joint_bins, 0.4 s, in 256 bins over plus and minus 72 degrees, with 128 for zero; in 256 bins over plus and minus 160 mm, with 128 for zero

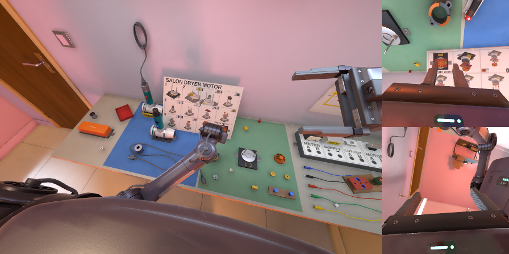R joints 13 74 12 121 -53 59 -131, 381 -165 553, -5 98 -19, -93 -11 -34, 110. L joints 11 -2 -42 94 34 -73 -5, 529 -25 148, 51 -11 -85, 21 98 0, 32. Torso joints 855. Base. Camera 126 13 756, 57 13 -81, 21 -98 0

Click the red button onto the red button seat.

128 129 127 127 128 129 127 255 129 127 128 127 128 128 128 74 128 140 106 128
